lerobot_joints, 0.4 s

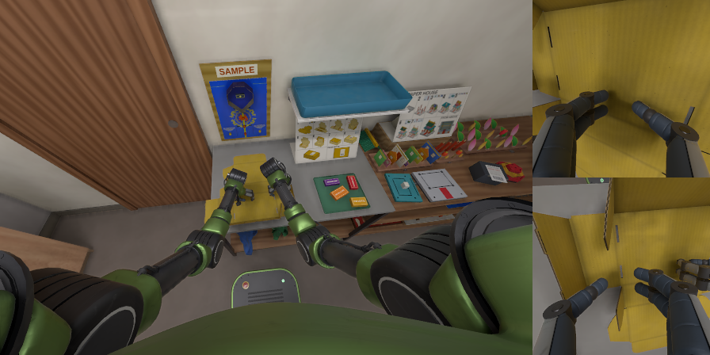R joints -18 15 78 -32 -102 -78, 538 -114 879, 0 13 -99, -3 99 13, 36, tips 0 -27 145, 12 26 146, -12 26 146. L joints -17 19 61 -16 -85 -69, 553 56 806, 3 -40 -92, -2 92 -40, 32, tips 0 23 143, 12 -25 147, -12 -25 147. Torso joints 733. Base. Head -6 57. Camera 98 -8 1725, 54 -5 -84, -10 -99 0
{"right_j1.pos": -18.0, "right_j2.pos": 15.4, "right_j3.pos": 78.5, "right_j4.pos": -32.0, "right_j5.pos": -101.7, "right_j6.pos": -78.3, "right_grip.pos": 28, "right_thumb_x.pos": 0.0, "right_thumb_y.pos": -27.2, "right_thumb_z.pos": 145.3, "right_index_x.pos": 11.5, "right_index_y.pos": 25.6, "right_index_z.pos": 146.4, "right_middle_x.pos": -11.5, "right_middle_y.pos": 25.6, "right_middle_z.pos": 146.4, "left_j1.pos": -16.7, "left_j2.pos": 19.2, "left_j3.pos": 61.1, "left_j4.pos": -16.1, "left_j5.pos": -85.1, "left_j6.pos": -69.4, "left_grip.pos": 25, "left_thumb_x.pos": 0.0, "left_thumb_y.pos": 23.4, "left_thumb_z.pos": 143.5, "left_index_x.pos": 11.5, "left_index_y.pos": -25.5, "left_index_z.pos": 146.8, "left_middle_x.pos": -11.5, "left_middle_y.pos": -25.5, "left_middle_z.pos": 146.8, "t1.pos": 733.0, "forward.pos": 0.0, "left.pos": 0.0, "turn_left.pos": 0.0, "pan.pos": -5.8, "tilt.pos": 57.3}

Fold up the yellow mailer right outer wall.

{"right_j1.pos": -3.5, "right_j2.pos": 12.0, "right_j3.pos": 90.4, "right_j4.pos": -17.9, "right_j5.pos": -102.5, "right_j6.pos": -92.3, "right_grip.pos": 23, "right_thumb_x.pos": 0.0, "right_thumb_y.pos": -21.3, "right_thumb_z.pos": 144.2, "right_index_x.pos": 11.5, "right_index_y.pos": 21.1, "right_index_z.pos": 145.8, "right_middle_x.pos": -11.5, "right_middle_y.pos": 21.1, "right_middle_z.pos": 145.8, "left_j1.pos": -16.2, "left_j2.pos": 19.4, "left_j3.pos": 57.9, "left_j4.pos": -15.2, "left_j5.pos": -82.4, "left_j6.pos": -69.4, "left_grip.pos": 52, "left_thumb_x.pos": 0.0, "left_thumb_y.pos": 57.8, "left_thumb_z.pos": 146.5, "left_index_x.pos": 11.5, "left_index_y.pos": -25.5, "left_index_z.pos": 146.6, "left_middle_x.pos": -11.5, "left_middle_y.pos": -25.5, "left_middle_z.pos": 146.6, "t1.pos": 731.6, "forward.pos": 0.0, "left.pos": -0.1, "turn_left.pos": 0.0, "pan.pos": -5.6, "tilt.pos": 57.3}
